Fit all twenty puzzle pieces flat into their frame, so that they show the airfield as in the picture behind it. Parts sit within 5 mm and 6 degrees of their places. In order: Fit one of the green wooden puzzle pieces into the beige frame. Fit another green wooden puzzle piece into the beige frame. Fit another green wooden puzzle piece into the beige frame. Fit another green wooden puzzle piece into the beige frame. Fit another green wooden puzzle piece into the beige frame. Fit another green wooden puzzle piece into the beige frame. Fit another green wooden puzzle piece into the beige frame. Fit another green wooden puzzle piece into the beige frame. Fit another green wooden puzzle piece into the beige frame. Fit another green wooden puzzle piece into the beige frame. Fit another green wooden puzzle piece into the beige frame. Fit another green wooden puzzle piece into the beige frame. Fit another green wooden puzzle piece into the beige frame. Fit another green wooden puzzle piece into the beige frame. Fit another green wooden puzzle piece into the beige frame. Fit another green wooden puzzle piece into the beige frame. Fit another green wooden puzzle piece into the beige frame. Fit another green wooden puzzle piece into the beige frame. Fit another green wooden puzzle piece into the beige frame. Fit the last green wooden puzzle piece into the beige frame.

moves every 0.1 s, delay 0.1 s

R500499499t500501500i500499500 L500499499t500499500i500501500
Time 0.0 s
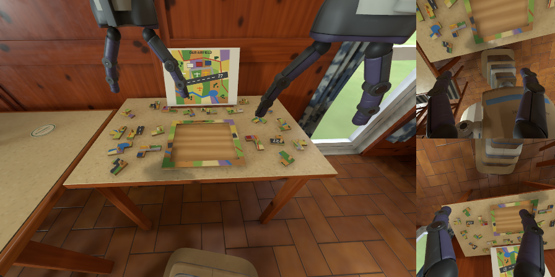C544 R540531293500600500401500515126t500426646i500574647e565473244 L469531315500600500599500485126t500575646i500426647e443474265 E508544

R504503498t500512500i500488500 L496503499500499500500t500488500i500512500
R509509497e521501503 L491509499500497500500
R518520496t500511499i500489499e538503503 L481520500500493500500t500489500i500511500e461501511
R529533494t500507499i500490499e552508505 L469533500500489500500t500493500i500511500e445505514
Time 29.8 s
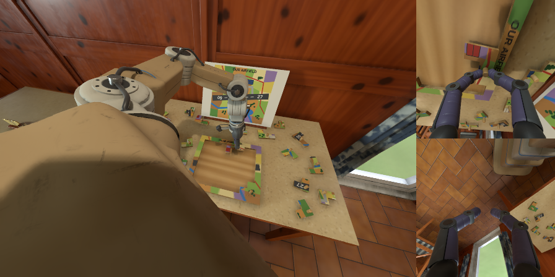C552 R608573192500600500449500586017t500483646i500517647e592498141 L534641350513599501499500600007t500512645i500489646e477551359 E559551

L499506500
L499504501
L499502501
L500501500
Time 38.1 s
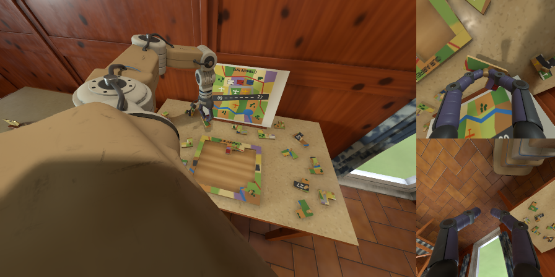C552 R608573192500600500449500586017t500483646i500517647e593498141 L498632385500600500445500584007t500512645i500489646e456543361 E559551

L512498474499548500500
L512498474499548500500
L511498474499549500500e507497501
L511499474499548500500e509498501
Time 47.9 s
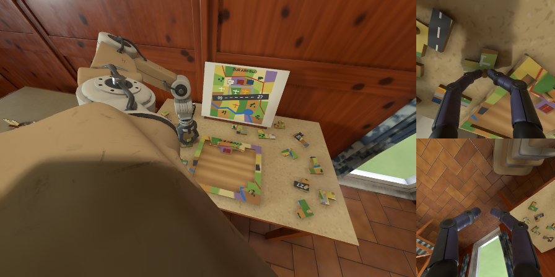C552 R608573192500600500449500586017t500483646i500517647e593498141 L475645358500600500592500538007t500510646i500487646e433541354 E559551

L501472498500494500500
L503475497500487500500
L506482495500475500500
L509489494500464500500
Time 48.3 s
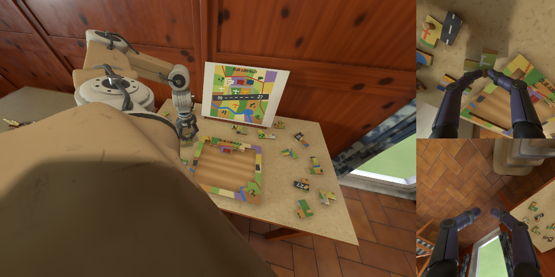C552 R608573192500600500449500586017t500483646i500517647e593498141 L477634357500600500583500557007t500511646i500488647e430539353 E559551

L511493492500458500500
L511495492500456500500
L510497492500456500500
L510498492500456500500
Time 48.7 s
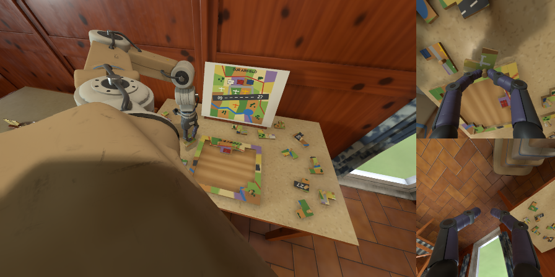C552 R608573192500600500449500586017t500483646i500517647e593498141 L481632354500600500539500592007t500511646i500488647e434539355 E559551

L510499492499455500500
L510499492499456500500
Re501500502 L510498492500456501500e515500506
L510498492500456501500
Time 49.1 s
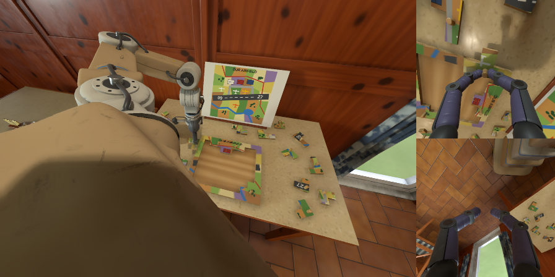C552 R608573192500600500449500586017t500483646i500517647e593498141 L486632351500600500466500594007t500511646i500488647e439540357 E559551

L511498493500455500500
L510500491500455500500
L511499492500455500500
L510500492500456500500
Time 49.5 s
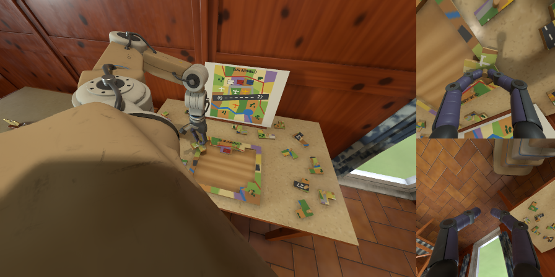C552 R608573192500600500449500586017t500483646i500517647e593498141 L491632348500600500419500559007t500511646i500488647e445541359 E559551

L509501493500461500500
L508503494500466499500
L505507495500475499500
L502511497500485500500
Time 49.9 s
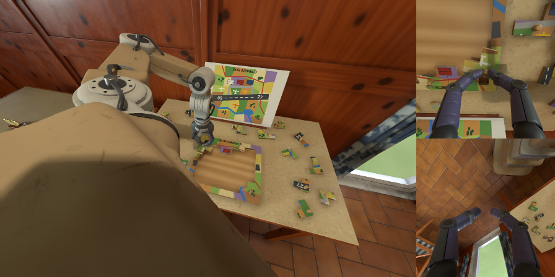C552 R608573192500600500449500586017t500483646i500517647e593498141 L494634346500600499400500508007t500511646i500488647e448543359 E559551

L501514498500493500500
L500513499
L499507499
hold
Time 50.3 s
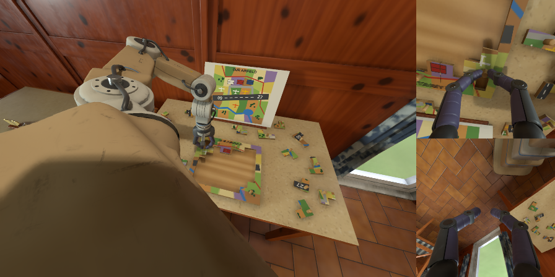C552 R608573192500600500449500586017t500483646i500517647e593498141 L495640345500600499400500498007t500511646i500488647e450545360 E559551

L499499499
hold
hold
L499501499500500499500
L499503499500500498500
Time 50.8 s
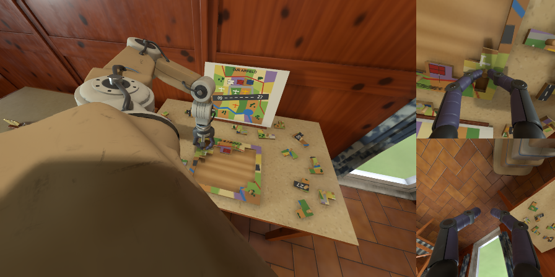C552 R608573192500600500449500586017t500483646i500517647e593498141 L495640345500600499400500498007t500511646i500488647e450545360 E559551

L499505499
L498506499
L498505500
L498503500
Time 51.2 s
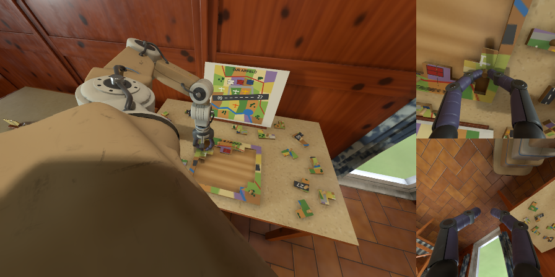C552 R608573192500600500449500586017t500483646i500517647e593499141 L494643345502600499400502498007t500511646i500488647e449546359 E559551

L499502499e503498501
L499501499
hold
hold
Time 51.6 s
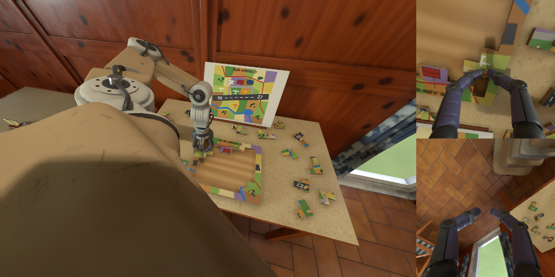C552 R608573192500600500449500586017t500483646i500517647e593498141 L494645345502600499400502498007t500511646i500488647e450546359 E559551

L499499499
hold
Lt500492497i500513495
Lt500497499i500505498
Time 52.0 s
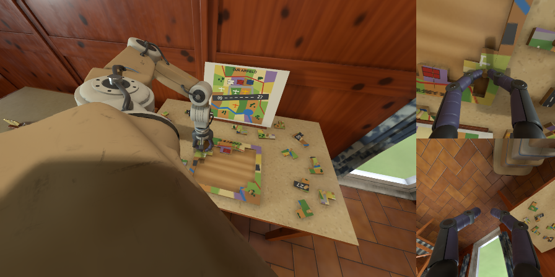C552 R608573192500600500449500586017t500483646i500517647e593498141 L494645345502600499400502498009t500512646i500486647e450546359 E559551

Lt500501500i500499500
Lt500503500i500497500
Lt500504500i500496500
hold
Lt500503500i500498500
Lt500502500
Lt500502500
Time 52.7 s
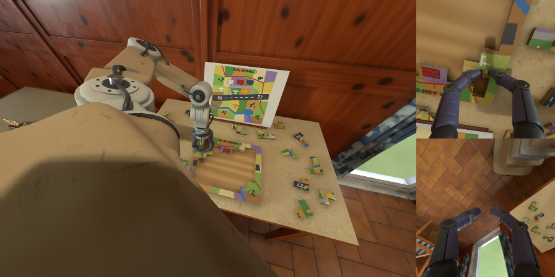C552 R608573192500600500449500586017t500483646i500517647e593498141 L494645345502600499400502498018t500517646i500483647e450546359 E559551

hold
L500497499
L500487499
L498476500
L491474502501502500500
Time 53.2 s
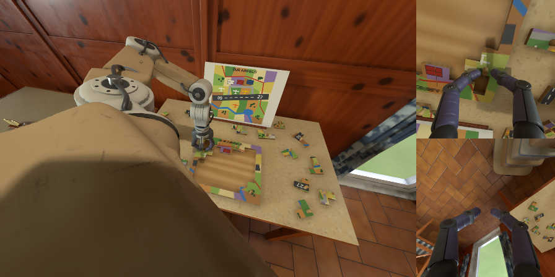C552 R608573192500600500449500586017t500483646i500517647e593498141 L494640345502600499400502498018t500518646i500483647e448544359 E559551

L482479505502505499500
L467486512504511498500
L452492517505515497500
L444495519506517497500
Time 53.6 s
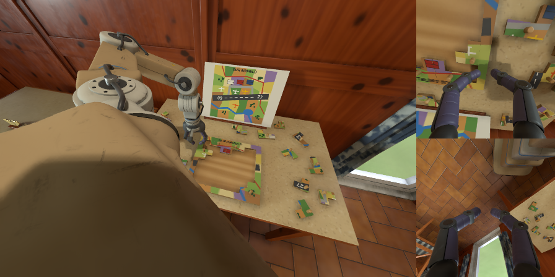C552 R608573192500600500449500586017t500483646i500517647e592499141 L481633351505600504401505513018t500518646i500483647e430539353 E559551

L441497520507519497500e440486457
L442498520507519498500e450488454
L443499520507518498500e459489454
L441499520508519498500e467489455
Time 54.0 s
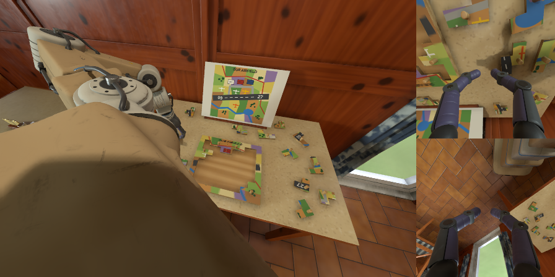C552 R608573192500600500449500586017t500483646i500517647e593498141 L456633360511599511408506540018t500518646i500483647e408533333 E559551

L441500520508519498500e475491460
L447502518508517499500e483496469
L456505515507514500500
L469510510506510500500
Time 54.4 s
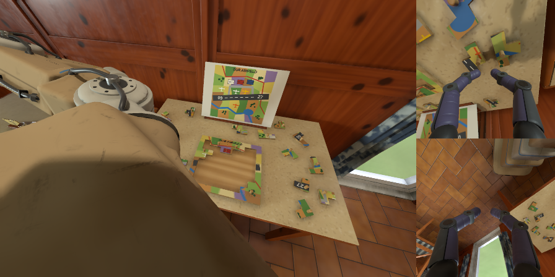C552 R609573192500600500449500586017t500483646i500517647e593498142 L434634369517597518421502562018t500518646i500483647e400531320 E559551

L480514506504506500500
L491510502502503500500
L497502500
hold
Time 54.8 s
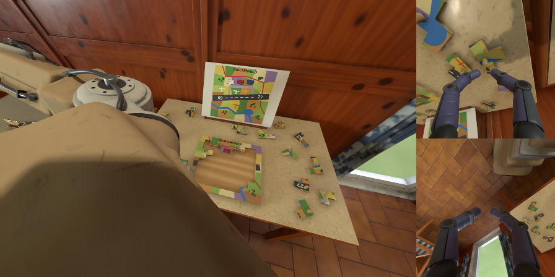C552 R609573192500600500449500586017t500483646i500517647e593498142 L428639371519596521425500566018t500518646i500483647e399533319 E559551

L500498499
hold
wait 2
L501499499
hold
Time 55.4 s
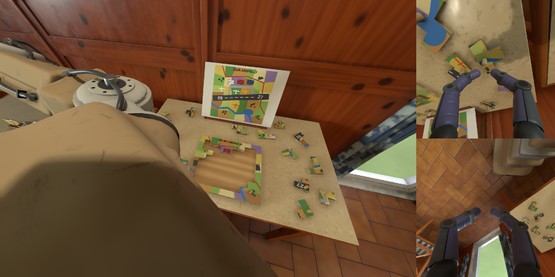C552 R609573192500600500449500586017t500483646i500517647e593498142 L429639371518596521425500566018t500518646i500483647e400533320 E559551

hold
hold
L499505497
L499511496
L499512497
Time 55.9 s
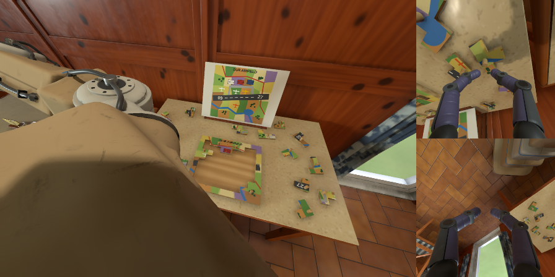C552 R609573192500600500449500586017t500483646i500517647e593498142 L429641370518596521425500566018t500518646i500483647e400534320 E559551

L499510498
L500507498
L500504499
hold
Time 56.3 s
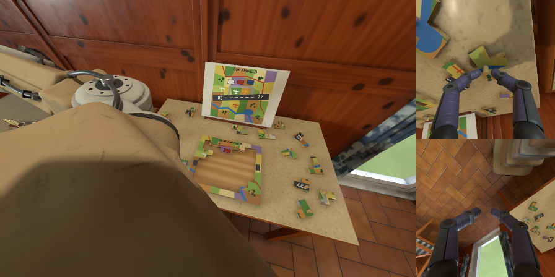C552 R609573192500600500449500586017t500483646i500517647e593498142 L429646370518596521425500566018t500518646i500483647e400537321 E559551

L499499499
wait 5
L499498498
hold
hold
